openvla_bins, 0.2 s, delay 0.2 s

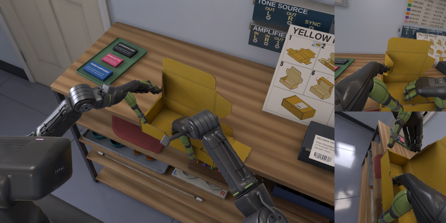R 51 105 1092, 9 68 73, -43 -64 64, 96, tips 15 -12 123, 21 105 125, 5 105 126, -13 107 122, -28 104 102. L -51 -22 1075, 74 54 40, -35 82 -46, 96, tips 15 12 123, 19 -106 124, 4 -107 125, -13 -107 122, -27 -103 103. Base. Camera 1704, -6 -64 -76

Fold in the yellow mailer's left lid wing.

128 128 128 128 128 128 255 128 128 128 128 128 128 128 128 128 128 128 128 128 128 128 143 123 132 129 125 119 255 128 128 128 128 128 128 128 128 128 128 128 128 128 128 128 128 128 128
